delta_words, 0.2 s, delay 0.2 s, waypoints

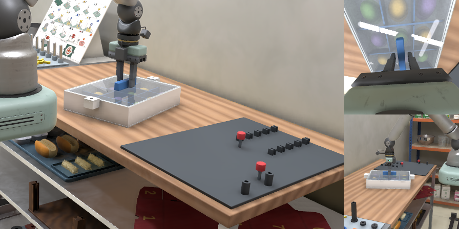R -109 417 1561, 0 100 0, 87 0 -49, 34. Base. Camera 499, 3 31 95, 100 -8 0

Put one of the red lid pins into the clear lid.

R up 3 tipright 1 B500500500
